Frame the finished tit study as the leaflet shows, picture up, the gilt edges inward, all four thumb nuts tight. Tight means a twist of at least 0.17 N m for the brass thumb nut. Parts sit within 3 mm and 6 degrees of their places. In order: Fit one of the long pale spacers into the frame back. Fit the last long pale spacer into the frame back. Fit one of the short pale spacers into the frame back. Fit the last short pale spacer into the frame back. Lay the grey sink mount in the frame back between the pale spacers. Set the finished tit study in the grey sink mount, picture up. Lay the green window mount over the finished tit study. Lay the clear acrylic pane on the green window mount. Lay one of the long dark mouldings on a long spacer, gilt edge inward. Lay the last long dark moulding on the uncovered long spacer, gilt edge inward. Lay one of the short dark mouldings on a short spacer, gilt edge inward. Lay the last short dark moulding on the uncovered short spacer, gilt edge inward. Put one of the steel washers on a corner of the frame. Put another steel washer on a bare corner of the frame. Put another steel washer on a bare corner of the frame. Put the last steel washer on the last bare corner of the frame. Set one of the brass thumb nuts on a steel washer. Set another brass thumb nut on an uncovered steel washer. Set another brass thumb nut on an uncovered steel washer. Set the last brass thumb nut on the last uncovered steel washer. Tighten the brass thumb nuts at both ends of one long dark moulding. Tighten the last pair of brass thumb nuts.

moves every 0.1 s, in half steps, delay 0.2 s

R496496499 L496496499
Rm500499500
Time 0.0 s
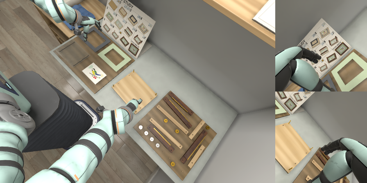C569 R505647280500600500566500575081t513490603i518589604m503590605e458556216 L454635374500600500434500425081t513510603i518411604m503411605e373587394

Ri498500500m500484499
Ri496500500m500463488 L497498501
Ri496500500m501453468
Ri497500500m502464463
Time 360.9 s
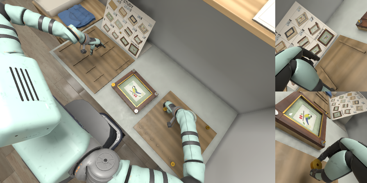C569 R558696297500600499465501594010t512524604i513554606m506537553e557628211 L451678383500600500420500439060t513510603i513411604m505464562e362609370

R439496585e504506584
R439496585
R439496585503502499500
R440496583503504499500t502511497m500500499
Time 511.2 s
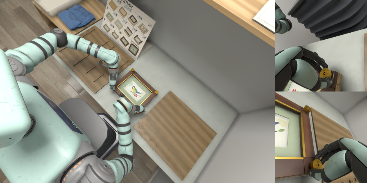C569 R518704291500600500599500512021t514523605i522556606m505557605e502686219 L476704333500600500488500599021t513477604i521444605m505444605e409640369

R501498498500410500500t500497500i500503500m500503500 L498498499500412500500t500502500
R501498496499404502500t499498500i499503500m500501500 L498496499501406498500
R498496496501402503500 L498496499501404498500e446502502
R497496498501400503500 L497498498498404499500t500501500i499500500
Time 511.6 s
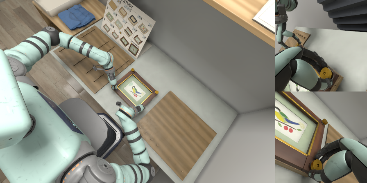C569 R518704291501600499571500570027t514520605i521559606m505559605e530668208 L476704333499600501430499572025t513479604i521442605m505441605e397640371

R498496499501400503500 L496498495498406499500m501500500
R501496498501402503500 L498496496501406498500i499500500
R501496498499402504500 L500496500501404498500e477586451
R498496499499400504500 L500498500501402498500
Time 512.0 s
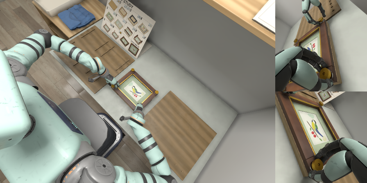C569 R518705291502600499514501599027t513520605i520560606m505559605e545646202 L476704332499600499402499518026t513480604i520441605m505441605e388648367

R500494500501404503500 L500498500503404499500
R504494501501410503500 L500496500504408498500
R504494501501412503500 L498498499504410501500
R501494503501406503500 L498498499503408502500
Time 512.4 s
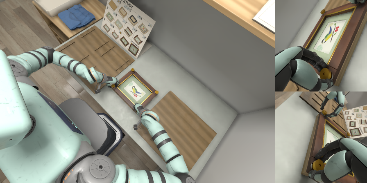C569 R519705290502600499439502579027t513520605i520560606m505559605e553628211 L476704332500600498418499442026t513480604i520441605m506441605e389667354

R496494502501402503500 L497496498504420501500
R494494501501402503500 L497498498504456501500
R496496502499414502500t500506500i500495500m500495500 L497498498502484501500t500495500i500505500m500505500
R496496502499444502500i500494500 L497498501502488501500e510504485
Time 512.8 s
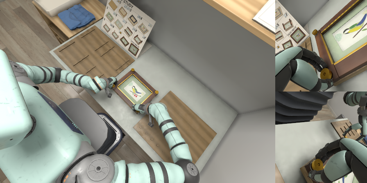C569 R519704290500600501402500519027t513520605i520560606m505559605e553630222 L476704332500600499452499412026t513480604i520442605m506441605e396681334

R496496502498472499500t500506500i500494500m500495500 L497498501502486501500t500495500i500505500m500506500
Rt500502499i499498499m500499499 Lt500498500i500501500m500501500
R498496499500498500500t500507498i499497499m500497499 Lt501491498i499503499m500503499
Rt500512496i499495498m500495497 Lt501486496i499506498m499506497
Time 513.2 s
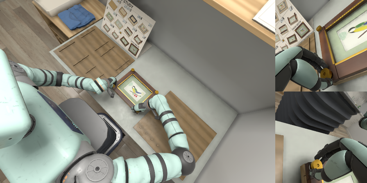C569 R518704291500600500400500500020t513523605i520555605m505556606e553631229 L476704332500600500458500409020t513478605i520445606m506445606e397682330

Rt501515495i499493498m500493497 Lt502483494i499508497m499508496
Rm500493497 Lt501484495
Rt501514496i499493498 Lt501487497i499506499m500506498
R494496501 Lt500488497
hold
Rt501515495 Li499506498
Rt501516495i498493498m500493498
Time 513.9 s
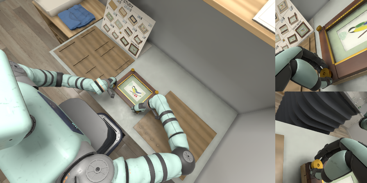C569 R518704291500600500400500500017t513525604i520554605m505555605e552631229 L476704332500600500458500409018t513476605i520446605m505446605e397682330

hold
R496496499500502500500 L497498501501502498500
R496496499500532500500 L497498501501534498500
R496496502498568499500 L497498501500574500500t500487496
R496496502498586499500e506482444 L497498501498596499500t501485495i499506498m500507497
R497496501501592498500 L497498501498602499500t501484495i499507498m500508497
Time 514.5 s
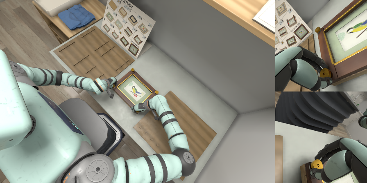C569 R518704291500600500401500517017t513524604i520554605m505555605e553630224 L477704332500600501443500418017t512476605i520447605m505446605e393676342

R500496500501590498500 L496498502497602501500t502483495
R498496499502588501500 L496498502497600501500
R496496499502586501500e490526450 L497498501497600501500
R496496499502588501500 L497498501498600499500
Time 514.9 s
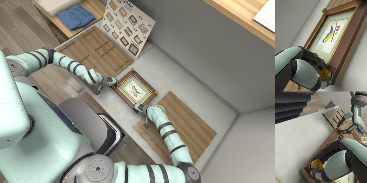C569 R518704291501600499440502580017t513525604i520555605m505554605e554625214 L476704332499600500401499489017t513476604i520447605m505446605e387655363

R497496501501592498500 L497498501498600499500
R499496502501594498500 L499498502497600501500
R500496500502594497500 L501496503497600501500
R500496500502592497500 L501496503498602499500
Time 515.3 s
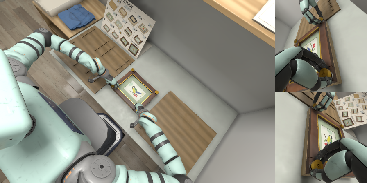C569 R518704291499600498495502600017t511524604i520554605m505555605e548640204 L476704332499600501415499552016t513476604i520447605m505446605e394637372

R499496502501592498500 L500496500498602499500
R500496500499592497500 L501496498498602499500t499484495i499508498
R500496500499594497500 L501496498497574501500
R500496500498592496500 L501496498499532502500
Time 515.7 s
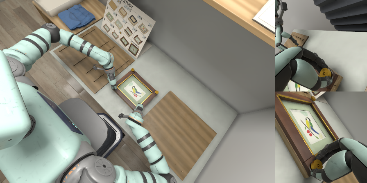C569 R518704291498600500567501574017t511524604i520554605m505555605e537660207 L476704333500600500484500599017t514475604i520447605m505446605e408637370

R497496501497592498500t504516495m499493497
R496494502498590499500
R497496498497564498500e359564551
R495498497495526497500 Lt499485495
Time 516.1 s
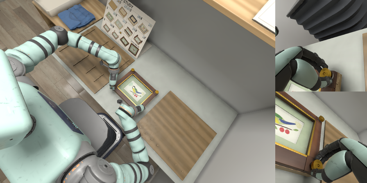C569 R518704292498600502599501514017t511525604i520554605m505555605e509683218 L476704332499600500498500600017t513475604i520447605m505446605e412637370

Lt499489497i499505498m500506498
R499496497498500499500
Lt499488496i499506498m500507497
R499496497 Lt499486495m499508497
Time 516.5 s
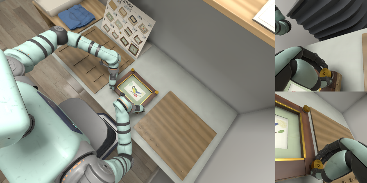C569 R518704291499600500600501502017t512525604i520555605m504555605e500686221 L476704333499600500498500600017t513476605i520447605m506445606e412637369

Lt499484495i498508498
Lm499509497
R501496496
hold
hold
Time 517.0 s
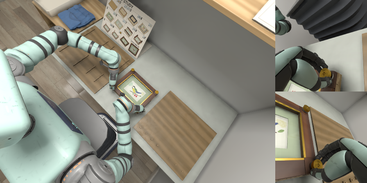C569 R518704291500600500600500503017t513525604i520555605m504555605e500686220 L476704333499600500498500600017t513476604i520447605m505446606e412637369

R501496496500498500500t502514496m500494498 L501498498501498498500t500486496i499507498m500508497
R501498496500496500500t501507498i500497499m500497499e503500495 L501498498501494498500t500493498i500503499m500504498
R499498497500490500500t499500500i500501500m500501500e508498491 L501498498500490500500t500501500i500499500m500499500
R499498497500478500500t499499500m500502500e531490482 L501498498500480500500t500501500
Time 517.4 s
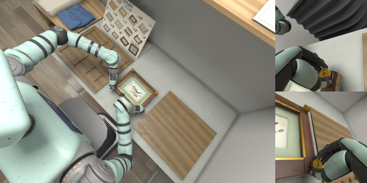C569 R518704291500600500600500504017t514524604i520555605m504554605e500686220 L476704333500600500496500600017t513476604i520447605m505446606e411637370

R501496498501448498500t499498500i500501500m500502500 L501498498502448501500t500501500i499498500m500498500
R501496498500418500500t500498500i500502500m500502500 L499498497502418501500t500502500i500498500m500498500
R499498497499402502500t500497500i500503500m500503500 L498496499501404498500t500504500i500497500m500496500
R499498497501400503500i500502500m500502500 L498498499501402498500t500503500i500497500
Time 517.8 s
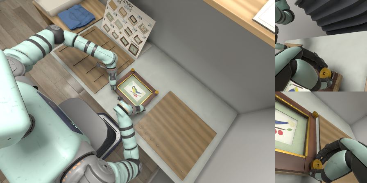C569 R518704291501600500591499541022t513522605i520557605m504557605e519677212 L476704332499600501460499592022t512478604i520444606m505443606e404636371

R499496497501400503500t500498500 L497498498498402499500e451506501
R499496497499398504500 L496496495498404499500
R499496497499398504500t500499500m501500500 L496496495499402497500m500501500
R498496499501400503500e554396502 L498498499502400497500
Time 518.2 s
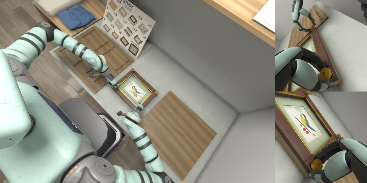C569 R518705291501600499538501592026t513520605i520559605m504559605e541653203 L476704332498600500409498541028t512481604i520441606m505440606e393638372

R498496499501398503500m501501500 L499498502502400497500
R501496498499400504500 L501496503501402498500
R504494501501406503500e532424557 L500498500503404499500
R506494502501410503500 L498498499504408501500
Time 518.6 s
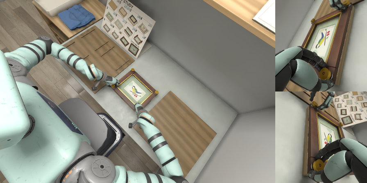C569 R518705290501600499463502593027t513519605i520559605m505559605e551632207 L476704332500600498405499469027t512481604i520441606m505441606e389656362

R501494503501406503500 L498498499504406501500
R496492502501402503500 L499496497503402499500
R494494501501398503500 L498496496503402499500
R496496499499400502500t499502500i500498500m500498500 L497498498503404502500t500498500i500503500m500503500
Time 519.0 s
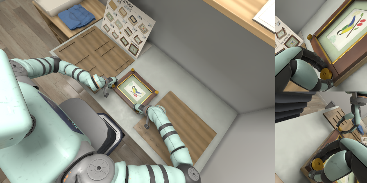C569 R519705290501600500408501539027t513519605i520559605m506560605e554629218 L477704333501600498457499410027t512481604i520441606m505441606e396677341

R496496502499426502500t499505500i500495500m500495500 L497500498503428502500t500495500i500506500m500506500
R496496502499460502500t500505500i500495500 L495500497503460502500i500506500m500506500
R497496501498484499500t500505500i500495500m500495500 L496498499503484502500t500495500i500506499m500506499
Rt500501500i500499500m500499500 Lt500498500i500502500m500503499
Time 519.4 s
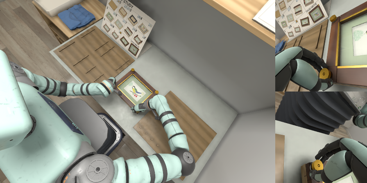C569 R518704291499600501400500494021t513523605i520555606m506556606e552632229 L477704332501600499500499400020t513478605i520446606m505445606e406687313

Rt501507498i499497499m500496498 Lt501492498i499504499m500505498
Rt501513496i499494498m500494497 Lt501486496i499507498m500507497
Rt501517495i499492498m499492497 Lt501483495i499508497m499508496
R497496501i499493498 Lt501483495i499510497m499510496
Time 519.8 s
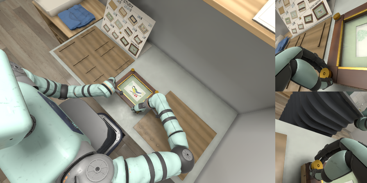C569 R519704291500600500400500493017t512525604i520554605m505556605e552631230 L476704332500600500501500400017t513476604i520447605m505446606e406687312

R496496502t501512497m500493498 Lt500488496i499507498m500508497
R493496503t501511497i499495498m500494498 L494496501t500489497
Rt501512496i499494498m500493498
Rt501515495i499493498 Lt500487496
Rt501517494m500493497 Lt500485496i498507498m499508497
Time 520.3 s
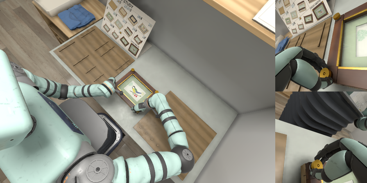C569 R518704291500600500400500493017t513524604i520553605m505555605e552632230 L476704333500600500500500400017t514477604i521447605m506446606e406687312

Lt499488497m499507498
R496496502500514500500t501516495 L497498501500514500500t500485496m499508497e491494532
R496496502500550500500 L497496501500548500500t500484495i499508497m499509496
R496496502500580500500 L497496501501578498500t500483494i499509497e450454652
R496496502500592500500t500512496i498494498m500495498 L494496501498590499500m500509496
